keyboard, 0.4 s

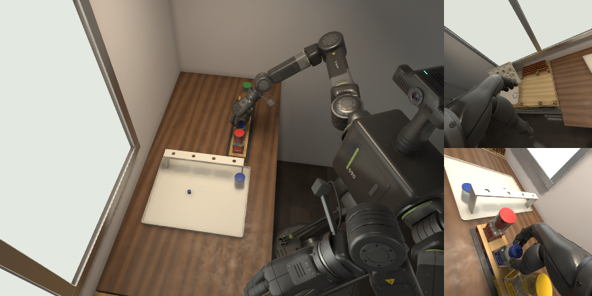R 91 1030 945, 0 100 0, -89 0 -46, 28, tips 14 25 124, 24 67 125, 6 68 125, -10 42 56, -22 40 52. L 106 593 140, 0 100 0, 96 0 28, 96, tips 15 12 123, 21 -106 124, 4 -106 125, -13 -107 122, -28 -104 102. Base. Camera 1154, 0 79 61, 100 0 0

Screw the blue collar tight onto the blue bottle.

R> q11 z14 thumb 0 -7 0 index 0 9 0 middle 0 7 0 ring 0 -1 4 little 0 -1 4
